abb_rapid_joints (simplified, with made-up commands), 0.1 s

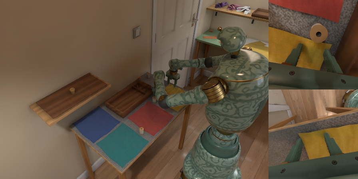R joints 62 18 -62 79 90 -116 -2, 536 -108 22, 1 0 -100, -100 0 -1, 55. L joints 62 16 -62 77 90 -116 -2, 533 98 17, -1 1 -100, 100 -1 -1, 55. Torso joints 276. Base. Camera -172 1128 1106, 53 -57 -63, -74 -67 -3
T_ROB_R: MoveAbsJ [61.6,18.0,-61.8,78.7,89.7,-115.5,-2.0], v10, fine, tool0;
T_ROB_R: g_MoveTo 55.1;
T_ROB_L: MoveAbsJ [61.7,16.1,-62.5,76.6,89.7,-115.9,-1.9], v10, fine, tool0;
T_ROB_L: g_MoveTo 55.1;
Set_torso [276.2];
Set_base [0.0,0.0,0.0];

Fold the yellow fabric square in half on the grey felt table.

T_ROB_R: MoveAbsJ [61.5,17.9,-61.8,78.3,89.4,-115.2,-2.4], v20, fine, tool0;
T_ROB_L: MoveAbsJ [61.5,16.0,-62.5,76.5,89.5,-115.6,-2.1], v10, fine, tool0;
Set_base [-0.1,0.0,0.0];
